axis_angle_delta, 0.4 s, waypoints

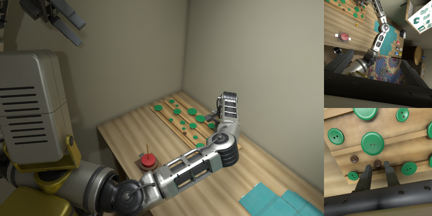R 529 -451 37, 0 0 -100, 61 79 0, 30. L 226 -44 581, 1 -71 -70, -54 -60 59, 110. Base. Camera -181 -378 754, 73 22 -64, 29 -96 0

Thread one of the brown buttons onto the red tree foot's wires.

right position: -0.1 0.0 -1.6; gripper: 3.0
left position: 0.0 0.0 0.0
base: 0.0 0.0 0.0
